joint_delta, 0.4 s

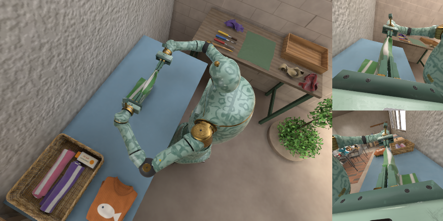R joints 70 54 -61 101 -50 59 -89, 501 -103 274, 0 99 -16, 100 0 -1, 5. L joints 75 58 -68 98 -42 63 -98, 504 137 276, 0 -99 -15, -100 0 1, 5. Torso joints 276. Base. Camera 232 576 1148, 9 -43 -90, -90 -43 12

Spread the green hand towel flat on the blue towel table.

R410538494562543449426495 L403536506561534457423501 B500500500
